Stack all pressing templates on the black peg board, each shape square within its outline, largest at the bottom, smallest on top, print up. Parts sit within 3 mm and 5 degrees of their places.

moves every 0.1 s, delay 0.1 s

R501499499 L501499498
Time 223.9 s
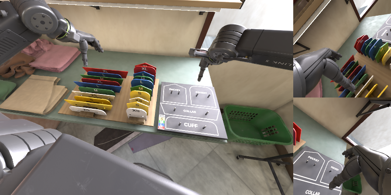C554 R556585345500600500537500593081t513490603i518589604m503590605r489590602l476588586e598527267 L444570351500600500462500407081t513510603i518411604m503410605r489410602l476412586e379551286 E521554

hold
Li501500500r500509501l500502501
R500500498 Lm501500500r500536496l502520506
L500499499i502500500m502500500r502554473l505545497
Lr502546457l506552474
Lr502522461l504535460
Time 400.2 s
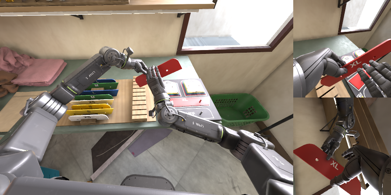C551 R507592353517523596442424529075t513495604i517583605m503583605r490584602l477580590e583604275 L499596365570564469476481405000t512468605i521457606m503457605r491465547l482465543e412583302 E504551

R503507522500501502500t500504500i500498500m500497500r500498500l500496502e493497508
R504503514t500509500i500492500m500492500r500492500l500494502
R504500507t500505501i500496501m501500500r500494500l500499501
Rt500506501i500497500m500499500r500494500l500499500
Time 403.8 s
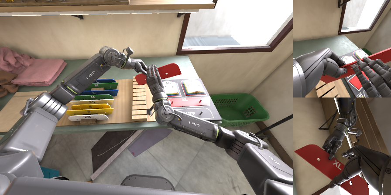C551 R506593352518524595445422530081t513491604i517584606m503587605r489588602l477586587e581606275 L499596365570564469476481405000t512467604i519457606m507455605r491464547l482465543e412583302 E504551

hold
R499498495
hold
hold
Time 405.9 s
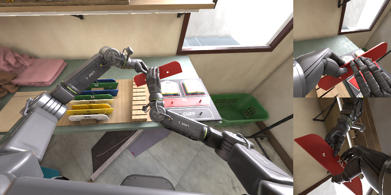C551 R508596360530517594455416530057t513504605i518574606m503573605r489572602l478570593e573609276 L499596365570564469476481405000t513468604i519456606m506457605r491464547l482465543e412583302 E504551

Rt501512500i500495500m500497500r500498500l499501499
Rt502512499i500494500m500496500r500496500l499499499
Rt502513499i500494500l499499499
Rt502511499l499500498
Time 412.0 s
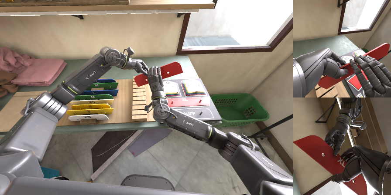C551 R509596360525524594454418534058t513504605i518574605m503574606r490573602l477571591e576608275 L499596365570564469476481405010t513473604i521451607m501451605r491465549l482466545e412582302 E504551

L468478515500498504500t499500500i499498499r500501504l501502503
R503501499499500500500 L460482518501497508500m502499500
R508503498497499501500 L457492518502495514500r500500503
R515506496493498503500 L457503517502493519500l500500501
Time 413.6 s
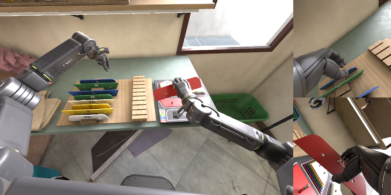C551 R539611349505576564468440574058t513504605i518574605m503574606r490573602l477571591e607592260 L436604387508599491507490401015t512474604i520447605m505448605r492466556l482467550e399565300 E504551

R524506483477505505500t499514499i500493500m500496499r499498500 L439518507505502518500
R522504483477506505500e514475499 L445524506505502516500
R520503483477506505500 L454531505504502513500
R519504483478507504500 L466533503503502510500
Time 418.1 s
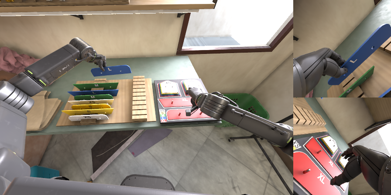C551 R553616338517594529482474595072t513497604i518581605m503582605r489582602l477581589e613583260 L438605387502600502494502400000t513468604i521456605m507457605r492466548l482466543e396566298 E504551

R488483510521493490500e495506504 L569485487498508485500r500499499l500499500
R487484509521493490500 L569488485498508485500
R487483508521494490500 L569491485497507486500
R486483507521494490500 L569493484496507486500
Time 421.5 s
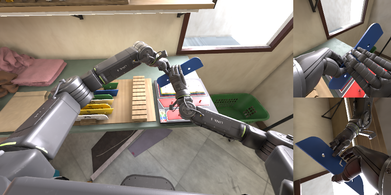C551 R535596362529518594440427532059t513504605i518575605m503575605r490574602l477574592e598595270 L527598366550582472463491408000t514467604i520455606m505457606r491464547l482465543e436574312 E504551

Rt500516499i500493500m500498499l499499499
Rt500514499m500497499l499502498
Rt501514499i500492500m500496500r500497500l499500498
Rt502511499m500496500r500495500l499498498
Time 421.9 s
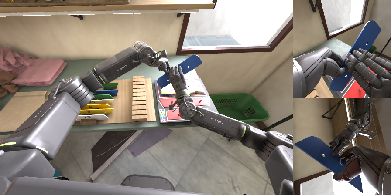C551 R535596362529518594440427533048t511510604i518571605m503571604r489569602l477569593e598595270 L527598366550582472463491408000t514467604i520454606m505457606r491464547l482465543e436574312 E504551

Rt502507500i499494500
Rt502505500i499496500m500499500r500498500l500499500
Rt500502500i500499500m500501500r500502500l500501500
Rt499500500i500501500m500502500r500504500l501502500 Lt500482492i497511495m499509494
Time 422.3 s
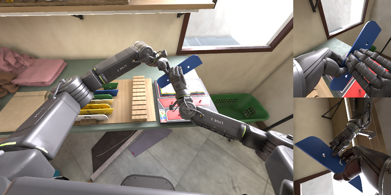C551 R535596362529518594440427533047t511509605i518570606m503568605r490565602l477567592e598595270 L527598366551582472463491408000t514467604i521454606m505457606r491464547l482465543e436574312 E504551

Rt500499500i501502500m500503500r500504500l500502500
Rt500499500i500503500m500504500r500504500
Rt501498500i500504500m500504500r500504500l500504501
Rt501494500i500507500m500506500r500508500l500505500
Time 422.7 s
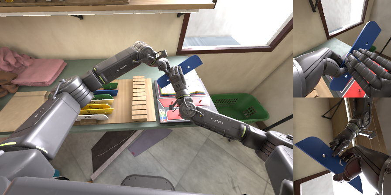C551 R535596362529518594440427532051t511507605i518572606m503571605r489569602l477569592e598595270 L527598366551582472463491408000t514467604i520454606m506457605r491464547l482465543e436574312 E504551

Rt501488499i500514499m500510500r500512500l500510498
Rt502483498m500513500r500514500l500510496
Rt501489499
Rt501496500i500502500m500505500l500507497
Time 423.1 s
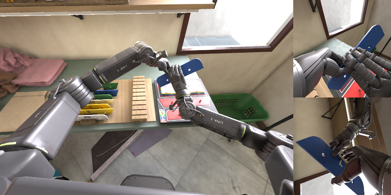C551 R535596362529518594440427532074t512496604i518584605m503581605r489581602l477577591e598595270 L527598366550582472463491408000t514467604i520455605m506457605r491464547l482465543e436574312 E504551

Rl499506497
Lt499482492
hold
hold
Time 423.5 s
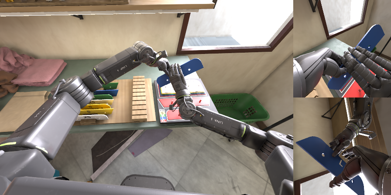C551 R535596362529518594440427532081t513492604i518587605m503586605r489586602l477584588e598595270 L527598366550582472463491408000t513467604i520455605m506457605r491464547l482465543e436574312 E504551

hold
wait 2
R499499498
R498497493
R495494488
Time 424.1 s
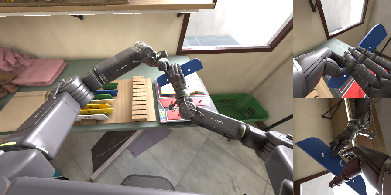C551 R535596362529518594440427532081t513492604i518586605m503586605r489586602l477584588e598595270 L527598366550582472463491408000t513467604i520455605m506456605r491464547l482465543e436574312 E504551

R492490481
R490488476
R491488477
R492491481
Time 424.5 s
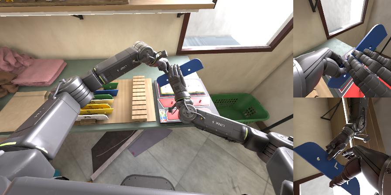C551 R533593356529518594440427533081t513492604i518586605m503586605r489586602l477584588e599595269 L527598366550582472463491408000t513467604i520455605m506456605r491464547l482465543e436574312 E504551

R495494488
hold
hold
hold
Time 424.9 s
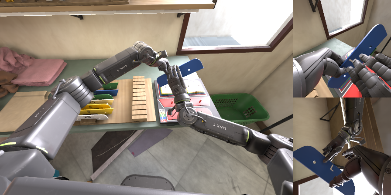C551 R531591352529518594440427533081t513492604i518586605m503586605r489586602l477584588e599596268 L527599366550582472463491408000t513467604i520455605m506456605r491464547l482465543e436574312 E504551

R500501500498500502500t500505500i500497500m500496500r500498500l500498501
R500503502495500503500t500505501i500498500m500498500r500496500
R502505506492500505500t500510502i500496501m500497501
R503507510490500505500t500502500i500499500
R505508516492501504500i500498500m500498500
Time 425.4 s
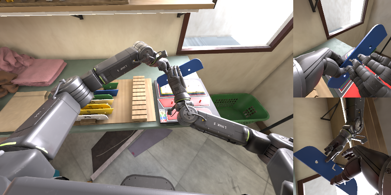C551 R532593354528524593443426537072t513499605i518583606m503583605r489583602l477582589e599596268 L527598366550582472463491408000t513467604i520455605m506456605r491464547l482465543e436574312 E504551

R506509520t500497499e497496508
R506507520498500501500
R506506518
R504503511
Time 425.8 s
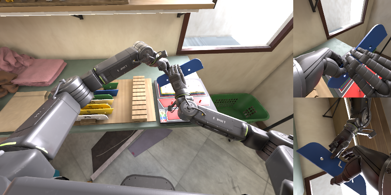C551 R534596361528530591445427541072t513497604i518582605m503581605r489582602l477581589e599594270 L527599366550582472463491408000t513467604i520455605m506456605r491464547l482465543e436574312 E504551

R503500505
hold
R501498499
hold
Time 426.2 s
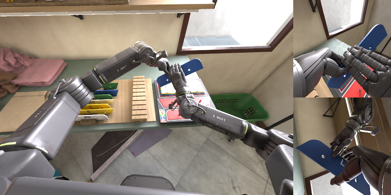C551 R535596362528531591445427541072t513497604i518582605m503581605r489582602l477581589e599594270 L527598366550582472463491408000t513467604i520455605m506456605r491464547l482465543e436574312 E504551

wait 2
Rt500506500i500494500m500494500r500495500l500495502
Rt500511500i500489500m500489500r500489500
Rt500504500i500498500m500499500r500494500
Rt500509500i500496500m500498500r500494500l499496501
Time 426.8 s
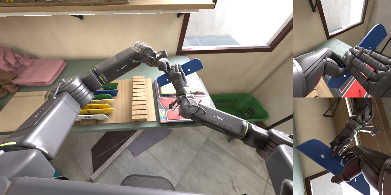C551 R535596362528531591445427541058t513504605i518574605m503574605r489574602l478576591e599594270 L527598366550582472463491408000t513467604i520455605m506456605r491464547l482465543e436574312 E504551

Rt500501500i500499500m500499500l499496500
Rt500507500i500495500m500496500r500494500l499496500
Rt500511500i500494500m500495500r500499500l500499499
Rt500515499i500493500r500499500l499501499
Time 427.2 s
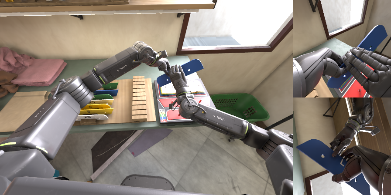C551 R535596362528531591445427541056t513505605i518573605m503574605r489573602l478568593e599594270 L527598366550582472463491408000t513467604i520455605m506456605r491464547l482465543e436574312 E504551

Rr500499500l499502498
Rt500515499i500493500m500496500l499501498
hold
Rm500495499
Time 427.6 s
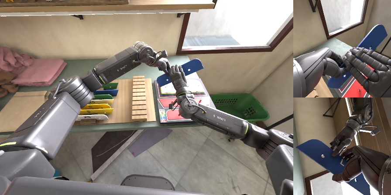C551 R535596362528531591445427541055t513506605i518573605m503574605r489574602l477568592e599594270 L527598366550582472463491408000t513467604i520455605m506456605r491464547l482465543e436574312 E504551

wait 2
R500500498 L501500498t499491497i499505498m499505498
R501501498 L501501498t501500500i500501500m500501500
Lt500501500i500499500m500499500
Lt500501500i500498500m500498500
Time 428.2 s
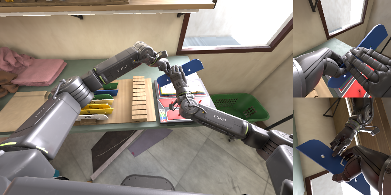C551 R535597362528531591445427541055t513506605i518573605m503573605r489574602l477569591e599594270 L527599366550582472463491408001t513468604i520454606m506456606r491464547l482465543e436574312 E504551

L500500498t500501500i500497500m500497500
L499498499t500502500i500497500m500497500
L494491503t500506500i500495500m500493500r500501503l500500502e502499501
L487481507l500501503
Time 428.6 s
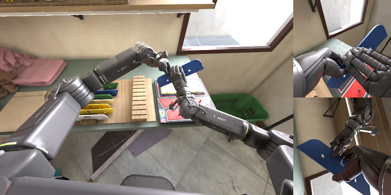C551 R535597362528531591445427541055t513506605i518573605m503573605r489574602l477569591e599594270 L527599366550582472463491408006t513470604i520451606m506453606r491464547l482465543e436574312 E504551

L475474512500500501500t500503500r500501506l500502505
R500499498 L463472513501499501500r500501504
R501501497498500501500 L450482510502498503500r500500503l500500503
R503503496496501503500 L439494506503497504500r500500502l501500501
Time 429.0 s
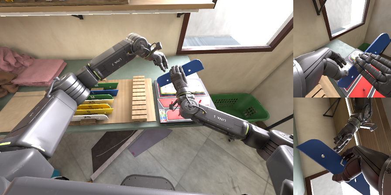C551 R536597362528531591445427541055t513506605i518573605m503573605r489574602l477569591e599594270 L519591370550582473463491407014t513474604i520448606m506447606r491466552l482467548e433571313 E504551

R505506494492501505500 L432505501503496505500l501500501
R508508492489501507500 L430511499503496505500r500500502
R511510489486501508500 L430514497503495505500l500500501
R513511488484502509500 L430515496503495506500l500500501
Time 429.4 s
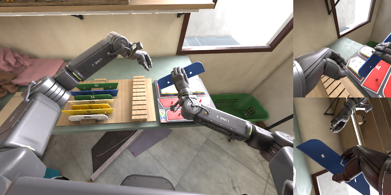C551 R538600360526541587450428548055t513506605i518573605m503573605r489574602l477569591e601593269 L498593372547586478468493406014t513474604i520448606m506447606r491466554l482467549e418571309 E504551

R514512487483502510500 L430514495503494506500r500501501
R514512486482502511500 L430514494503494507500
R514512486481502511500e514486493 L430513494502494507500
R515512485480503511500e514484494 L430513494502493507500
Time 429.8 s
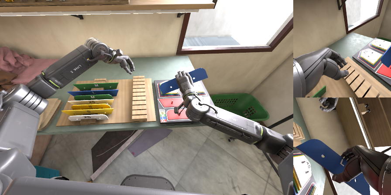C551 R543605355521562576461435565055t513506605i518573605m503573605r489573602l477569591e606590265 L472598371541590485476495403014t513474604i520448606m506447606r491466556l482467550e399572298 E504551

R515511485480503511500 L430512493502493507500
R514511485480504511500 L430511493502492507500
R513509484480504510500 L430510492502492507500
R514509483480504510500 L430510492502491508500
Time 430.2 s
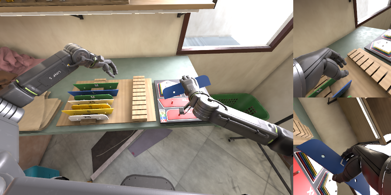C551 R547609351516578561470445578055t513506605i518573605m503573605r489573602l477569591e609586263 L451602370536593490484496401014t513474604i520448606m506447606r491466556l482467550e390571291 E504551

R513508482480504510500 L431511492502491508500
R513507482480505510500 L431512492502491508500
R512506482479505510500 L433516492502491508500
R511505481479506509500 L436520492501492508500
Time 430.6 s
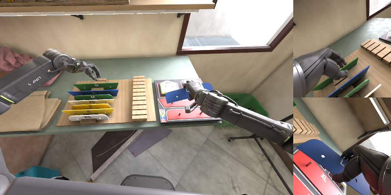C551 R551613344507592539481463591055t513506605i518573605m503573605r489574602l477569591e614581260 L426607368528596497495498400014t513474604i520448606m506447606r491466556l482467550e379568278 E504551

R510507481479506509500 L444527493501493507500
R510509481480505509500 L454531494501494506500
R510515481481505508500 L469531495501495504500
R510520482482505508500 L483527497
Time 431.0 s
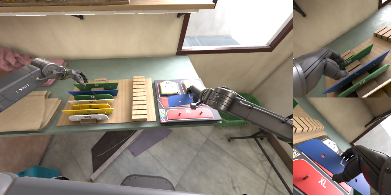C551 R554616338500598519489481598055t513506605i518573605m503573605r489574602l477569591e615578259 L410615367522597499502499400014t513474604i520448606m506447606r491466556l482467550e376567273 E504551

R509527485484505507500e503497496 L493517498
R508532488487504506500
R505530492
R503524495496501501500
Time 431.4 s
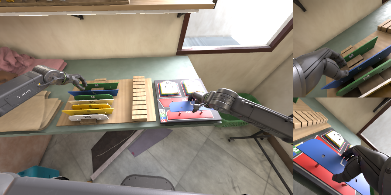C551 R556626333492600501495499600055t513506605i518573605m503573605r489574602l477569591e616577257 L407621367521598500504500400014t513474604i520448606m506447606r491466556l482467550e376568272 E504551

R501514497
hold
R500502499500500500500
R500500499
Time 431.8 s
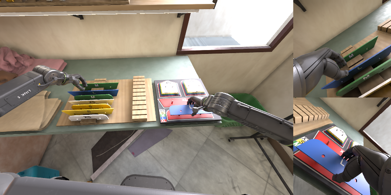C551 R556630332492600500495500600055t513506605i518573605m503573605r489574602l477569591e616578257 L407621367521598500504500400014t513474604i520448606m506447606r491466556l482467550e376568272 E504551

hold
hold
R501503499 L501507499
R501508499500499500500 L502515499
R501513499 L502523499
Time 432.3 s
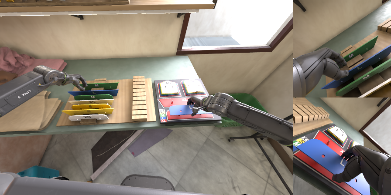C551 R556631332492600499495500600055t513506605i518573605m503573605r489574602l477569591e616579257 L407623367521598500504499400014t513474604i520448606m506447606r491466556l482467550e376569272 E504551

R500516499 L502525499t500498500i500504499m500504499
R500516499 L503524499501500501500t500496500i500506499m500506499
R500515498t500511500i499494500m501497500r501498500 L504520499i500506500
R500511499t500504500i500498500m500499500r500499500 L503512499t500496500m500505500
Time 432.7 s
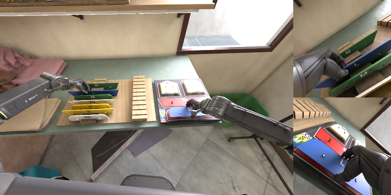C551 R556636332492600499494500600055t513506605i518573605m503573605r489574602l477569591e615580256 L408630367521598501504500400008t513472604i520452605m506451605r491466556l482467550e377571272 E504551

R501508499t500499500i500501500m500501500r500501500 L502506499t500496500i499504500m500505500
Rt500499500i500502500m500501500r500502500l500502500 Li499505500m500505500
Rt500498500i500502500m500502500r500503500l500503500 Lt500499500i500504500m499501500
Rt500498500i500503500m500503500r500503500l500503500 Lt500493497i499503498m499503498r500500499
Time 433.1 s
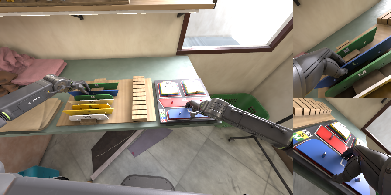C551 R557638332492600499494500600058t513504605i518575605m503575605r489575602l477570592e615582256 L408632367520598501504500400002t513470605i520455606m506455606r491466556l482467550e378573273 E504551

Rt500495500i500505500m500505500r500505500l500507499 Lt501485494i498506496m499506496r500500497l500500498
Ri500504500l500509498 Lt502479491i497508495m499509495l501500498
R500498499 L500498499t502481492i498509496
R500492499 L500491499r500500498l501499498
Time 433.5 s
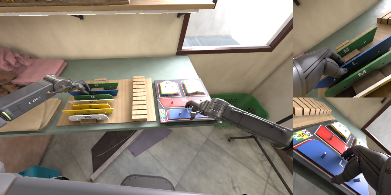C551 R557638332492600499494500600067t513500605i518579605m503579605r489580602l477579590e615582256 L408633367520598501504500400000t513467604i519456605m505456605r491466553l482467548e378573273 E504551

R500484499 L500483499r500500498
R500471499 L500471499r500500498l500500498
R499462499502500500500 L502461499r500500498l500500498
R496459501507499498500 L507453499
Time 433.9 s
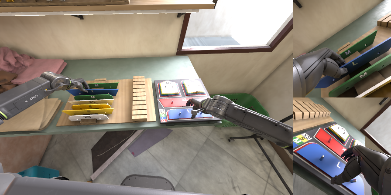C551 R556633332492600499494500600068t513499605i518579605m503579605r489580602l477581589e616580256 L408627367520598501504500400000t513467604i520456605m504456605r492466551l482467546e377571272 E504551

R492463503512498496500t500498500i500502500m500502500r500502500l500502499 L516450500499500499500r500500498l500500498
R489471506516497494500 L532456501498501497500
R488477507519497494500 L546464502498502494500
R487483507520497493500 L558474503497503492500r500499499l500499499
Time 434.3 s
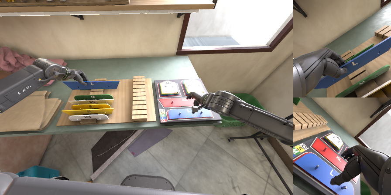C551 R554620335497599515491485598072t513497605i518581605m503581605r489582602l477583589e616578257 L417611367523597500503499400000t513467604i520456605m504456605r492467549l482467544e377567275 E504551

R487486507520496493500 L564480504496503491500
R486488506520496493500e495509504 L567484504496503490500
R487489506520496493500 L567487503496504490500
R486488506521496493500 L568489502496504490500i497510495r500499499l500499499
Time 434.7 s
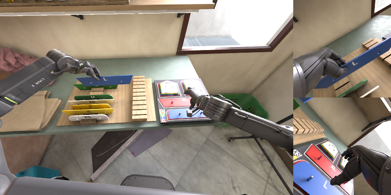C551 R550616337504594534486467593072t513497605i518581605m503581605r489582602l477583588e615581257 L435606368531595495500495400000t513467604i520456605m504456605r492466548l482466543e382569281 E504551

R486488505521496493500 L568490501496504490500
R486487504521497493500 L569491500496504490500
R486487503520497493500 L568492498496504490500
R485486502520497493500 L568493497496504490500
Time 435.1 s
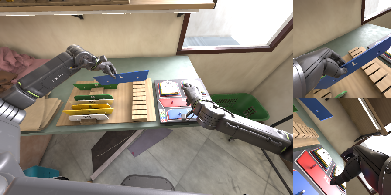C551 R546612340510583555479447582072t513497605i518581605m503581605r489582602l477583588e613585258 L458603368541591489495490401000t513467604i520456605m504456605r492465547l481465543e390573290 E504551

R485485501520497493500 L568494496496504490500
R484484501521497493500 L569495495496504490500
R485484500521497493500 L569495494496505490500
R484483499521497493500 L568496494496505490500
